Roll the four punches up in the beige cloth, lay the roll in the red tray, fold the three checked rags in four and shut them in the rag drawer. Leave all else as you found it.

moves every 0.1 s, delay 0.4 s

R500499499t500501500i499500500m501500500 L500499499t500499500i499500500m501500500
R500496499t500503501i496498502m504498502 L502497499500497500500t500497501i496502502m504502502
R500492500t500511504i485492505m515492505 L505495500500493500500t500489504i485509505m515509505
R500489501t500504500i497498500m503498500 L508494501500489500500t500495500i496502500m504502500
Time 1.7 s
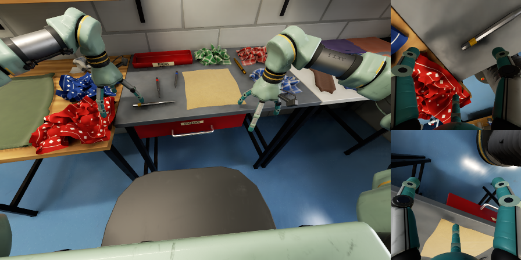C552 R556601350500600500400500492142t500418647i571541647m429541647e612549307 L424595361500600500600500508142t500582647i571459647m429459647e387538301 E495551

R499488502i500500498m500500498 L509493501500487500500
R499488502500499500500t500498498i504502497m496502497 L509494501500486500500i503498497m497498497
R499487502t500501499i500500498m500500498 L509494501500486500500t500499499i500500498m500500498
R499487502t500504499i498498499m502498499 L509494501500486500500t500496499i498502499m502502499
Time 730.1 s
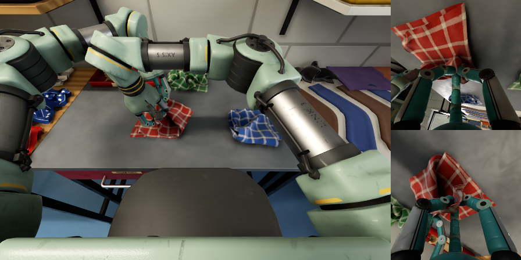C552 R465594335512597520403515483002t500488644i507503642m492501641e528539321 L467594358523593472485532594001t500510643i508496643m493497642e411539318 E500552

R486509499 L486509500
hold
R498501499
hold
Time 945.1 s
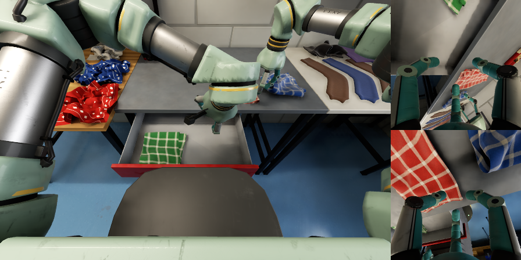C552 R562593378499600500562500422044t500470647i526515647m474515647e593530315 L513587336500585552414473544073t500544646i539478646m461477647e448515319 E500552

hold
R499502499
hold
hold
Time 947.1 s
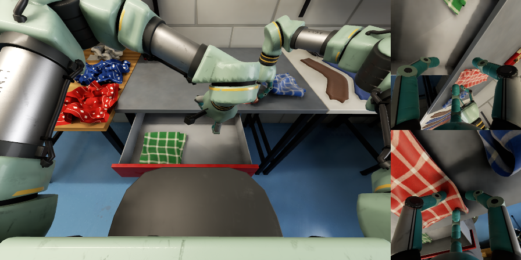C552 R561604380499600500556500417039t500472646i524513646m476514645e592536317 L513588336500585553414473544073t500544646i539478646m461477647e448515319 E500552

R499502498t500501501i501500502m498501503
R499502498t500497503i503502504m496503505
Rt500496503i504502503m494504504
R500503498t500496503i504502503m495503503
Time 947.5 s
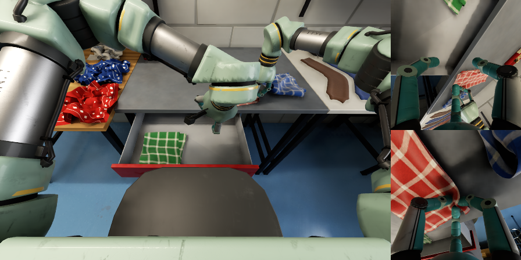C552 R561605379500600500556500417006t500486641i508505639m492504639e592536316 L513587336500585552414473544073t500544646i539478646m461477647e448515319 E500552

Rt500496503i503502502m495503503
Ri503501502m495503503
Rt500495503i504502502m494503503
Rt500492503i506503502m493504503
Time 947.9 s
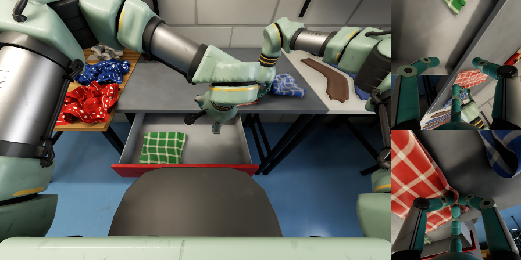C552 R561604380500600501556501417010t500487642i512507643m489506642e592536316 L513587336500585553414473544073t500544646i539478646m461477647e448515319 E500552

Rt500490504i508504503m491505504
Rt500490504m491506504
Rt500489503i508504502m490506504
R499504499t500489503i508505502m490506504
Rt500488503i508505502m489506504
R499504499t500493503i504503502m492505504
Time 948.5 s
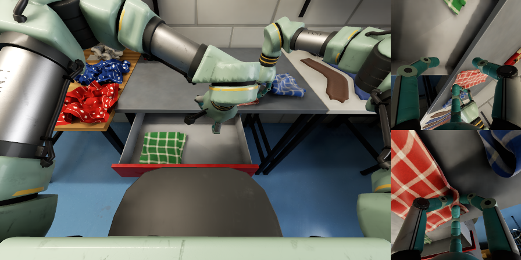C552 R561604380500600501556501417017t500484644i515509645m486508643e592536317 L513587336500585553414473544073t500544646i539478646m461477647e448515319 E500552

R499504498t500500501i497498499m500500501
R499503498t500509497i486492494m511494495
Rt500517493i477486487m520488489
Rt500517492i478487486m521488487
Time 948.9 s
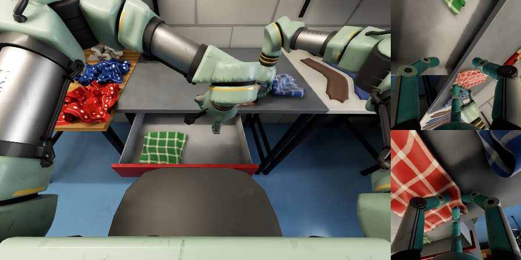C552 R561604380500600501556501417027t500478645i520512646m483510644e592536317 L513587336500585553414473544073t500544646i539478646m461477647e448515319 E500552

R500502498t500514494i483490490m516491490
Rt500509496i487493493m513494493
R500502498t500506498i490495496m509496496
Rt500504499i493497497m506498497
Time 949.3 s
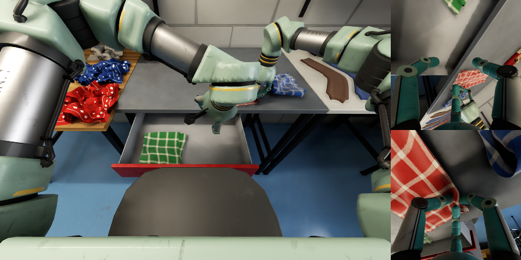C552 R561604380500600500556500417004t500488642i509504640m492504641e592536317 L513588336500585552414473544073t500544646i539478646m461477647e448515319 E500552

R500503499t500501501i497499500m503500500
Rt500500501i498500500m501501500
R500504498t500503500i495498499m505498499
R500504498i494497498m505498498
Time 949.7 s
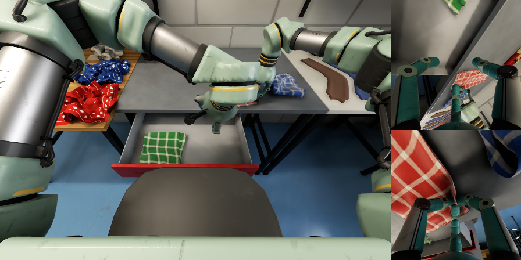C552 R561604380500600501556501417004t500489643i509505643m492504642e592536317 L513587336500585553414473544073t500544646i539478646m461477647e448515319 E500552

Rt500509496i487493492m512494493
Rt500512494i484491489m515492490
R500504498t500518489i476487481m523487482
Rt500519488i475486480m524487480
Rt500520488i474485479m525487480
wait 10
R500499497499500499500 L504504501502499500500t500503500i502499500m498499500
R500495497 L509509503505499499500t500504500i504498500m496498500
R500493495 L513513505506499499500i503498500
R500493494m525487480 L514514506507499499500t500503500i503498500e521508501
R500494493500500500500 L513513506506499499500m498499500
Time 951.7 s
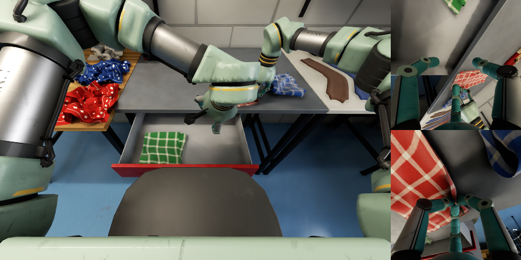C552 R561604380500600500556500417002t500490643i509504642m493502642e592536317 L513588336500585553414473544074t500545646i539478646m461477647e449515319 E500552

R499495491499500501500 L513513507506500500500t500503500i502499500m498499500
R499497488499500502500 L513512508505500500500
R499497486500500503500 L513512509505500500500t500502500i502499500m498499500
R499498483500500505500 L513512510505500499500
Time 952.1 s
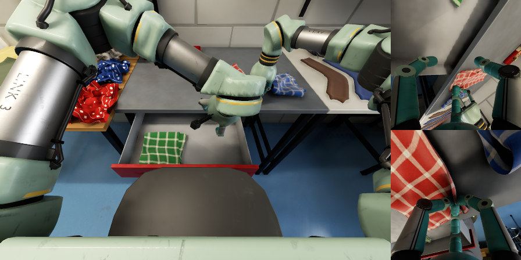C552 R561603378500600500556499417002t500490643i509504642m493502642e593535316 L518592338500581559414471541082t500549646i542476646m458476647e455517319 E500552

R499498480501500506500 L513511511505500499500t500502500i502498500m498499500
R499498477501501507500 L513511511505500500500i502499500
R500498474500500508500 L513510512504500500500t500502500i502499500m498499500
R500498472500500509500 L513510513504500500500
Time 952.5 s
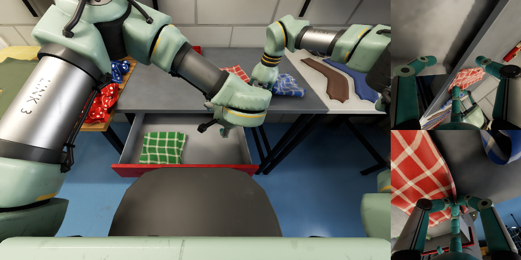C552 R561602374497600499556501417002t500490643i509504642m493502642e597535313 L522597342500578563413468539086t500551646i544475646m456474647e461520319 E500552

R500498472500500509500 L512508513
R499499479 L508506510503500500500
hold
R499499495500500501500
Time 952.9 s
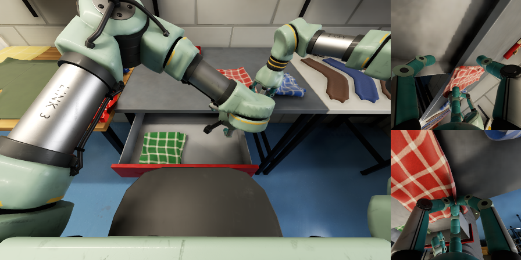C552 R560602367489599500555506417002t500490643i509504642m493502642e606536308 L527600346500575567413467537090t500553646i546474646m454474647e466524320 E500552

hold
hold
hold
hold
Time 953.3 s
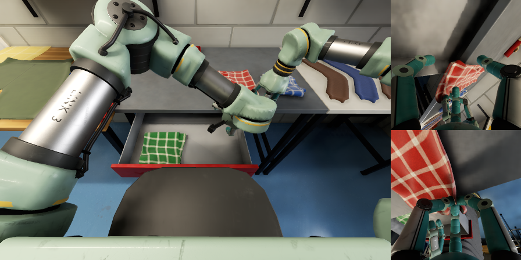C552 R560602362483599500555509417002t500490643i509504642m493502642e610538304 L529602349500573568413465536090t500553646i546474646m454473647e468526320 E500552

R499498499
L498498499
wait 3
L502501503t500502500i501499500m499499500
L504503508t500503500i502499500m498499500
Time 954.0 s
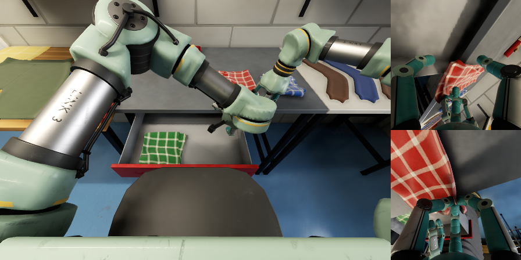C552 R560602362483599500555509417002t500490643i509504642m493502642e611538304 L529602349500573568413466536090t500553646i546474646m454473647e468526320 E500552

L506505512
L507505513499501499500t500502500i503499500m498499500
L507506513i502499500m498499500
L507505512
